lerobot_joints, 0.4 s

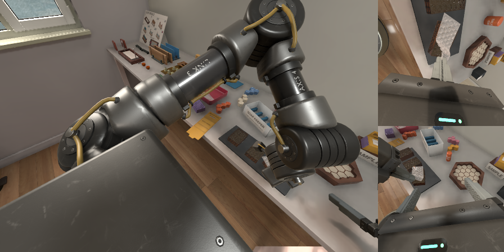R joints 65 51 -53 137 -62 -24 -86, 496 -141 149, 54 63 -56, 83 -50 23, 110. L joints 112 -3 -112 125 -68 -25 106, 458 -6 70, 48 -18 -86, 80 -30 52, 1. Torso joints 677. Base. Camera 100 60 520, 42 51 -75, 77 -64 0
{"right_j1.pos": 65.2, "right_j2.pos": 51.0, "right_j3.pos": -52.6, "right_j4.pos": 137.4, "right_j5.pos": -61.9, "right_j6.pos": -24.2, "right_j7.pos": -85.8, "right_grip.pos": 100, "left_j1.pos": 111.5, "left_j2.pos": -2.7, "left_j3.pos": -111.9, "left_j4.pos": 125.1, "left_j5.pos": -67.7, "left_j6.pos": -24.8, "left_j7.pos": 106.0, "left_grip.pos": 1, "t1.pos": 676.8, "forward.pos": 0.0, "left.pos": 0.0, "turn_left.pos": 0.0}

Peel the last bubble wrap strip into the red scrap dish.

{"right_j1.pos": 65.4, "right_j2.pos": 50.9, "right_j3.pos": -52.6, "right_j4.pos": 137.4, "right_j5.pos": -62.1, "right_j6.pos": -24.1, "right_j7.pos": -85.5, "right_grip.pos": 100, "left_j1.pos": 117.9, "left_j2.pos": 6.7, "left_j3.pos": -109.2, "left_j4.pos": 127.4, "left_j5.pos": -66.0, "left_j6.pos": -17.7, "left_j7.pos": 99.0, "left_grip.pos": 0, "t1.pos": 675.8, "forward.pos": -0.2, "left.pos": 0.0, "turn_left.pos": 0.0}
